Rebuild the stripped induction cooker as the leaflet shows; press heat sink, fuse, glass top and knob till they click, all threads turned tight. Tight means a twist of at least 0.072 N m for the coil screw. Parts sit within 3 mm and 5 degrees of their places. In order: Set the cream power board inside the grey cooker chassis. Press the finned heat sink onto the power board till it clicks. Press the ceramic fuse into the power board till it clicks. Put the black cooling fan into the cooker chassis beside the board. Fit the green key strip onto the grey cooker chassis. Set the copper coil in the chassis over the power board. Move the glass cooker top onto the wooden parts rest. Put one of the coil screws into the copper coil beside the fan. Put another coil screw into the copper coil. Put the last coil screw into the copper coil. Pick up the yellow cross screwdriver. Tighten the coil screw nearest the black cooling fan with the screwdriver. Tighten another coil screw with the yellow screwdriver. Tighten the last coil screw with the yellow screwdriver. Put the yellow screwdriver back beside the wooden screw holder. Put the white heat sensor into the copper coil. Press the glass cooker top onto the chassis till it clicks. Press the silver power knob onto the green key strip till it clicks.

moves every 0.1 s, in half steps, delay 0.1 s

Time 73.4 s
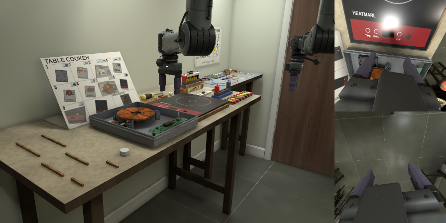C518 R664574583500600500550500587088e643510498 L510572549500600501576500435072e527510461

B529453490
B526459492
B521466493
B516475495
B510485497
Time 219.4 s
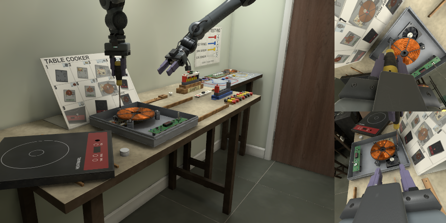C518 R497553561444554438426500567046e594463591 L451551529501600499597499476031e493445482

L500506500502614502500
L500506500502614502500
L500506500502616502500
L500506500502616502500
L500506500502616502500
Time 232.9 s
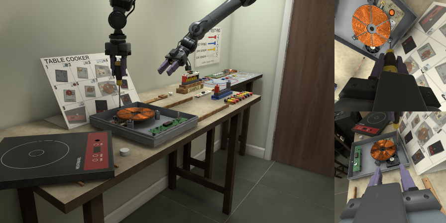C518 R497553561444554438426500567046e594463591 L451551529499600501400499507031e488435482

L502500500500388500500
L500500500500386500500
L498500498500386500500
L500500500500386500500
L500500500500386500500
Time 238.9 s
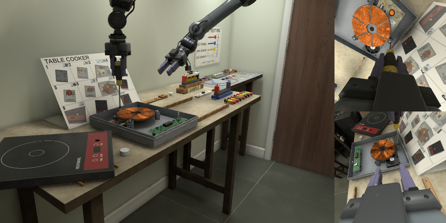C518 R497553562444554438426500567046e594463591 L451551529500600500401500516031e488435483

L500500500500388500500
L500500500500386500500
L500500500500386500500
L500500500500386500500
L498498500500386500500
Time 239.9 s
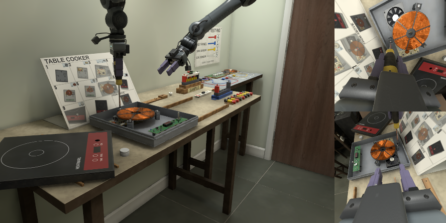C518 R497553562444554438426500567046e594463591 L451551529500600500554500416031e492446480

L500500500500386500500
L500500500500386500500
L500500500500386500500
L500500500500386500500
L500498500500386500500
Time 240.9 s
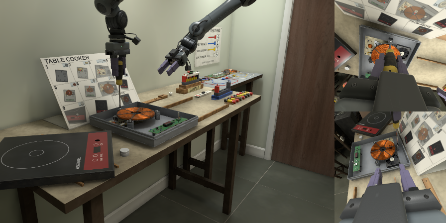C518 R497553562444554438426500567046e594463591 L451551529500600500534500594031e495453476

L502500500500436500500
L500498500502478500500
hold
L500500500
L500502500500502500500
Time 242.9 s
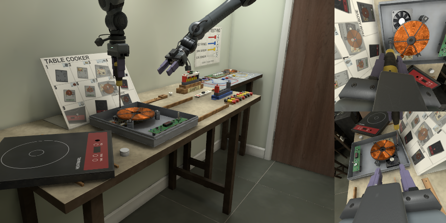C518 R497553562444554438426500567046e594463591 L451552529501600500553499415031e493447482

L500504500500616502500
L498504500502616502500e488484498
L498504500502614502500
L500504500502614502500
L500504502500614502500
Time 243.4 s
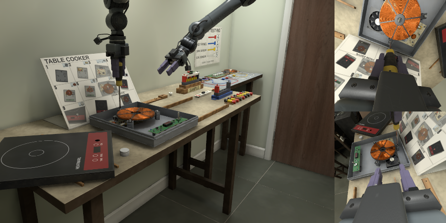C518 R497553562444554438426500567046e594463591 L451552529500600500439500421031e491442482

L500504502500616502500
L500504500500616502500
L500504500502614500500
L498504500502606500500
L500504500500566502500
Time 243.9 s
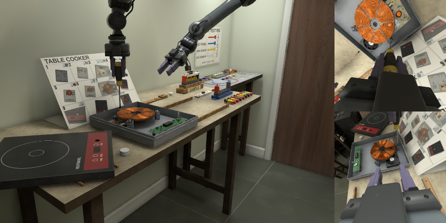C518 R497553561444554438426500567046e594463591 L451552529501600500400501507031e489437483

hold
hold
hold
L500498500502496502500
L500492500502484502500
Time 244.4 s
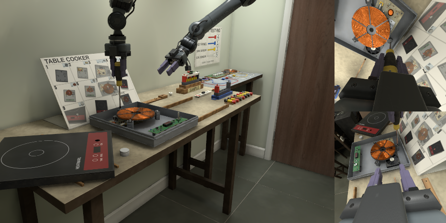C518 R497553562444554438426500567046e594463591 L451552529500600500403500526031e489435483

L498492500500444500500
L498496500500404498500
L502500500500388500500
L500500500500386500500
L500498500500386500500
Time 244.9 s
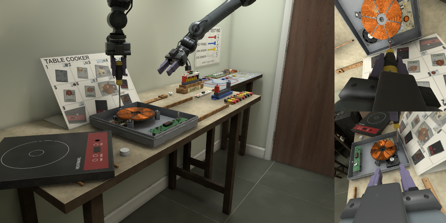C518 R497553562444554438426500567046e594463591 L451551529500600500411500454031e489438482

L498500498500386500500
L500500500500386500500
L500500500500386500500
L500500500500388500500
L500500500500386500500
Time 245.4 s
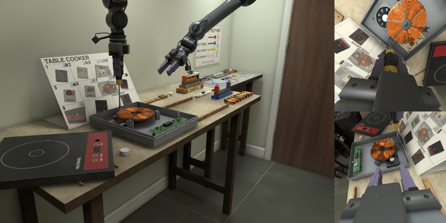C518 R497553562444554438426500567046e594463591 L451551529500600500512500401031e491444480

L500500500500386500500
L502500500500386500500
L500500500500386500500
L500500500500384500500
L500498502500384500500
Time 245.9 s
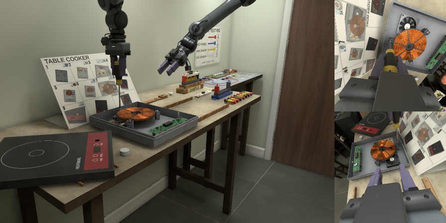C518 R497553562444554438426500567046e594463591 L451551529500600500594500467031e493448479

L500500500500386500500
L500500500502386500500
L500500500502386500500
L498500500500386500500
L500500502500384500500
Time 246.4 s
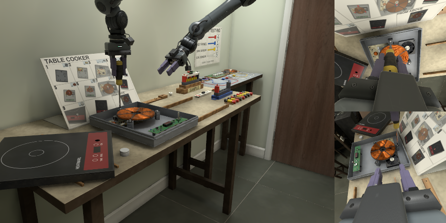C518 R497553561444554438426500567046e594463591 L451551529500600500572500570031e495452476

L500500502500384500500
L500500498500394500500e505512493
L500500500500436500500
L500500500502478500500
hold
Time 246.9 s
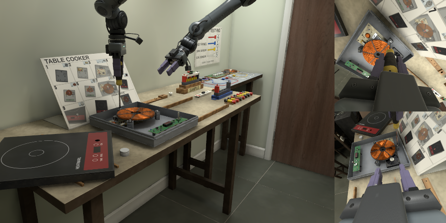C518 R497553562444554438426500567046e594463591 L451551529500600501506500600031e496455475

L500498500
L500500502
L500506500498508500500
L500512498498522500500
L500508500500560500500
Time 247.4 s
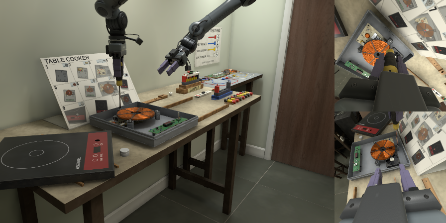C518 R497553562444554438426500567046e594463591 L451552529500600500511500599031e496455475

L500506500500596500500
L502504500500610500500
L502504498500614500500
L502504498500616500500
L502504498500616500500
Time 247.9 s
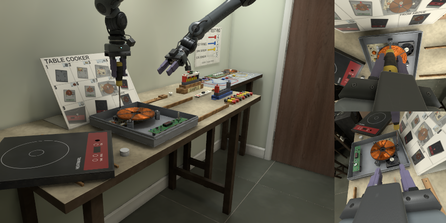C518 R497553562444554438426500567046e594463591 L451552529501600500587499550031e495451478

L502504498500614502500
L502504498500614502500
L500504498500614500500
L500504500500616502500
L500504500500616502500
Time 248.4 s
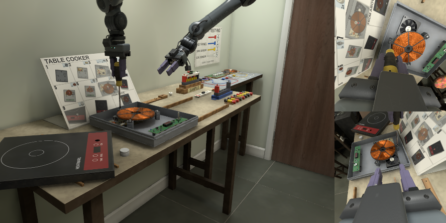C518 R497553562444554438426500567046e594463591 L451552529501600500584499445031e494448481

L500504500500614502500
L500504500500614502500
L500504500500614502500
L500504500500614502500
L500504500500614502500e491482502
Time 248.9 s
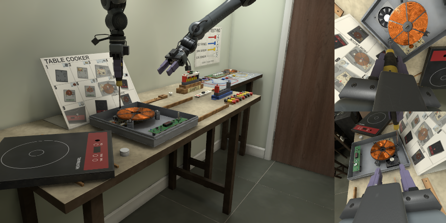C518 R497553562444554438426500567046e594463591 L451552529501600500489500401031e493445482

L500504500500614500500
L500504500500614502500
L500504500500614502500
L500504500502614500500
L500504500500614502500
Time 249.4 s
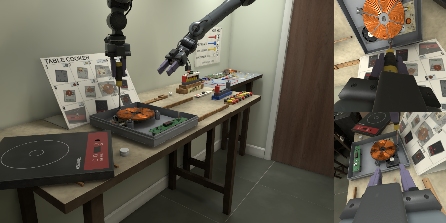C518 R497553562444554438426500567046e594463591 L451552529500600499406500465031e491440483

L500504500500606502500
L500504500500566502500
hold
hold
hold
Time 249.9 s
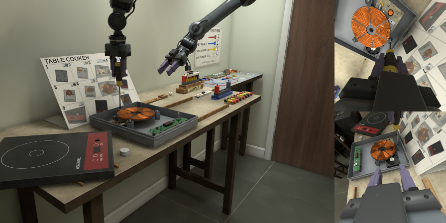C518 R497553562444554438426500567046e594463591 L451552529500600499404500527031e489436484

L500498500500496500500
L500492500500484500500
L500492500500444500500
L500496500502404500500
L500500500500388500500
L498500500500386500500
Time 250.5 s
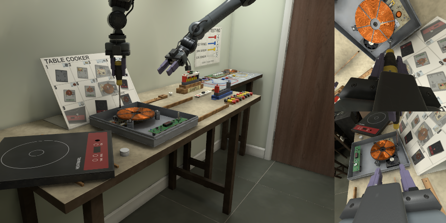C518 R497553562444554438426500567046e594463591 L451551529500600500403500475031e489438482

L500498500500386500500
L500500498500386500500
L500500500500386500500
L500500500500386500500
L500500500500386500500
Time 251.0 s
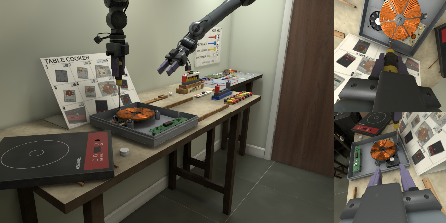C518 R497553562444554438426500567046e594463591 L451551529500600500469500405031e491443481

L500500500500386500500
L500500500500386500500
L500500500500384500500
L500500500500386500500
L500500500500386498500
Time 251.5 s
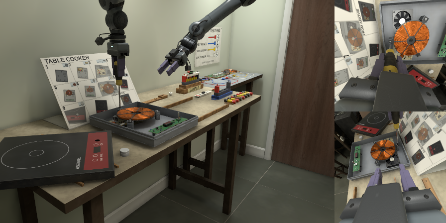C518 R497553562444554438426500567046e594463591 L451551529500600500579500438031e493448479

L500498500500386500500
L500500500500386500500
L500500502500386500500
L500500500500386500500
L500498502500384500500
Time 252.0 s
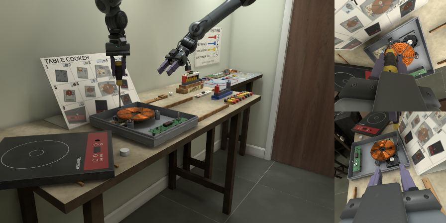C518 R497553561444554438426500567046e594463591 L451551529500600500595500532031e494451477

L500500500500384500500
L500500500502386500500e502512490
L500500500502394500500
L498500500500436500500
L502500500500478500500
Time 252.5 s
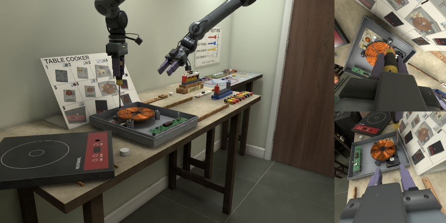C518 R497553562444554438426500567046e594463591 L451551529500600501510499599031e496455475

hold
hold
L498506500500508500500
L498512500500522500500
L500508502500558500500
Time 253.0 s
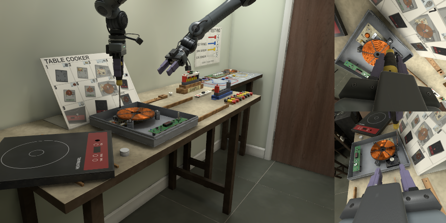C518 R497553562444554438426500567046e594463591 L451552529499600501508500600031e496455475

L502506500500594500500
L502504500500610500500
L502504500500612500500
L502504500500612502500
L502504498500612502500
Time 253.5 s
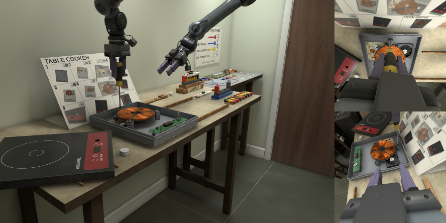C518 R497553562444554438426500567046e594463591 L451552529501600501586499552031e494450479

L502504498500612502500
L500504500500612502500
L500504500500612502500
L500504500500614502500
L500504500500612502500
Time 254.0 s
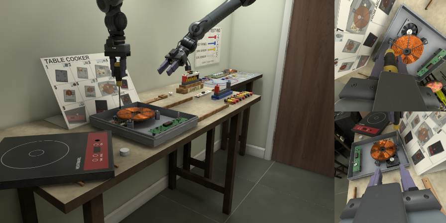C518 R497553562444554438426500567046e594463591 L451552529501600501591499459031e494448481

L500504500500612502500
L500504500500614502500
L500504500500604502500
L500504500500564502500
hold
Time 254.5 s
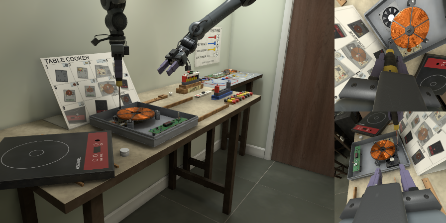C518 R497553562444554438426500567046e594463591 L451552529501600500503499400031e493445483

hold
hold
L500504500500522502500
L500504500500546502500
L498504498500552500500
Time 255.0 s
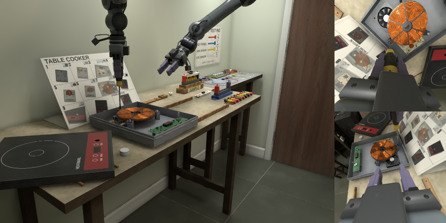C518 R497553562444554438426500567046e594463591 L451552529501600499493499400031e493444483

L498504498502552500500
L500504500500552502500
L500504500500552502500
L500504500500552502500
L500504500502552502500
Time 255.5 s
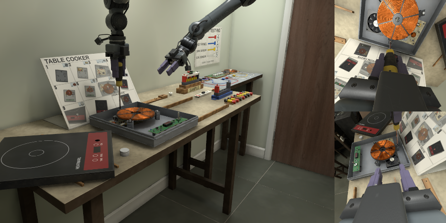C518 R497553562444554438426500567046e594463591 L451552529501600499445500416031e492443483

L500504500502552502500
L500504500500550500500
L500504500500538500500
L500504500500526502500
L500500500500492500500
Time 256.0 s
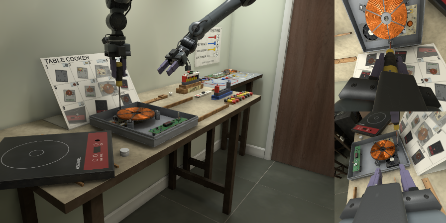C518 R497553562444554438426500567046e594463591 L451552529501600499415500448031e491441483

hold
hold
hold
hold
L500502500500526500500
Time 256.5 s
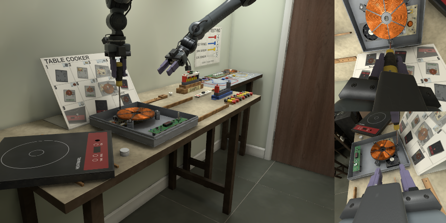C518 R497553562444554438426500567046e594463591 L451552529501600499416500445031e491441484

L500504500502550500500
L500504500502558502500
L500504500502556502500
L500504500500536500500
hold
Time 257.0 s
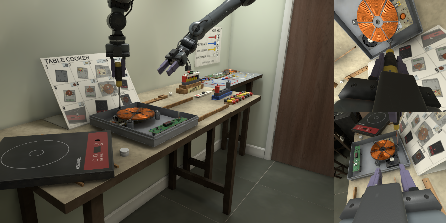C518 R497553562444554438426500567046e594463591 L451552529501600500401500484031e490439483

hold
hold
L502502500500496502500
L502498500500490502500
L500492500502492500500
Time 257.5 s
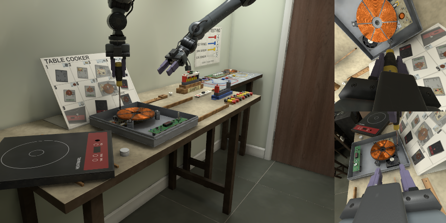C518 R497553562444554438426500567046e594463591 L451552529500600499401499483031e490439483

L498486500
L498484502
L500486500
L500492500
hold
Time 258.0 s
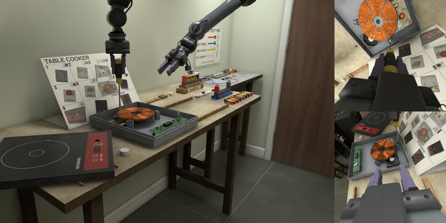C518 R497553562444554438426500567046e594463591 L451549529500600500402500482031e488436481

hold
hold
R511498476 L506474489498488500500
R521496451 L510452478500470500500
R526498440 L507462475500436500500
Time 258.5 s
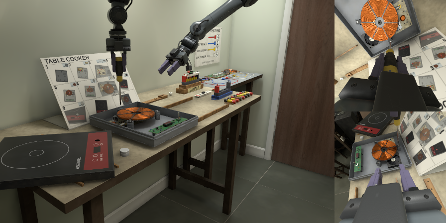C518 R499553558444554438426500567046e595464592 L452545528500600500403500475031e486435478

R523496441 L508484477500406500500
R524496446 L512496480500394500500
R523496443 L511498474500392500500
R523496441 L512498470500390500500
R525496442 L512500470500390500500
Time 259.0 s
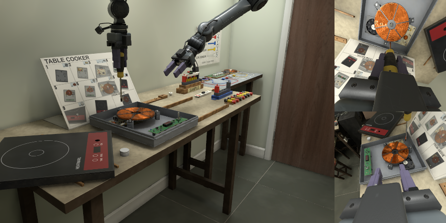C518 R505552542444555438426500567046e605468594 L455541521500600500462500408031e482435464

R525496444 L514500470500392500500
R524496448 L514500468500392500500
R514498468 L512500468500390500500
R502500490 L512500470500390500500e506514458
L514500470500392500500e506512458
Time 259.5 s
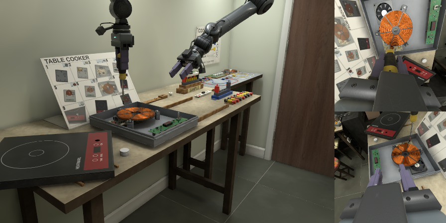C518 R511551529443554438426500567046e611472592 L458542512500600500562500421031e483441451

L514500468500392500500e508514459
L514500468500390500500
L514500470500390500500
R500500500 L514500470500392498500
L514500468500390498500
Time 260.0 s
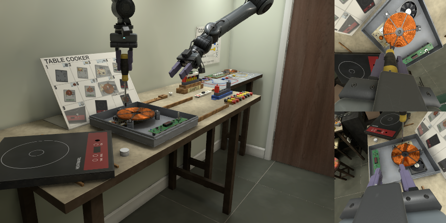C518 R510551530444554438426500567046e611472592 L462541503500600500599500515031e485446440

L512500470500390500500
L511502474500392500500
L509504475500392500500
L510506478500396500500e513510476
L510524478500422500500e512510480
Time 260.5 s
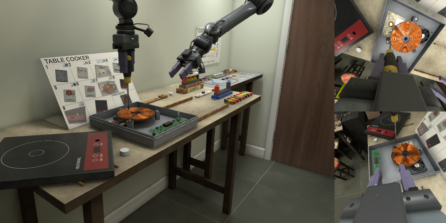C518 R510551529444554438426500567046e611472592 L465542495500600500537500593031e490450431

L508538479500454500500
L507536485500480500500
L503522496
L500510500
L500502500500500500500
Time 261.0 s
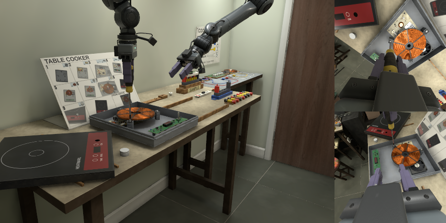C518 R510551530444554438426500567046e611472592 L467550492500600500507500600031e492453428

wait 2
L500502500
L500504500
L500508500502508500500
L500510500502522500500
L500508500500558500500
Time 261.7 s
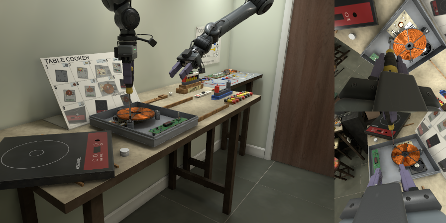C518 R510551530444554438426500567046e611472592 L467551492500600501509499600031e493453428

L502504500500596500500
L502504500500612500500
L502504500500614500500
L502504500500614500500e486478508
L502504498500616500500
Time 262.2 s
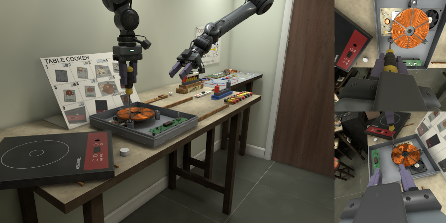C518 R510551529443554438426500567046e611472592 L467551492501600501580499559031e490450429

L502504498500616500500
R502500500 L500504498500614502500
L500504498500614502500
L500504498500616502500
L500504498500616502500e486480512
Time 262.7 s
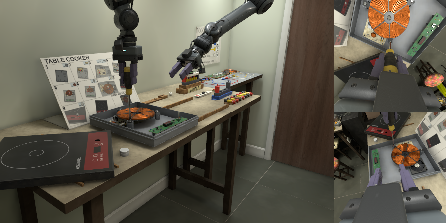C518 R510551530443554438426500567046e611471592 L467551492501600500589499455031e487445431

L500504500500614502500
L500504500500614502500
L500504498500614502500
L500504498502614500500
L500504500502614500500
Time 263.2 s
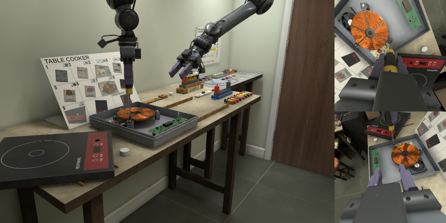C518 R510551530443554438426500567046e611472592 L467551491501600500489500401031e483439434

L500504500500616502500e489478514
L500504500500616502500
L500504500500614500500
L500504500502614502500
L500504500502616502500
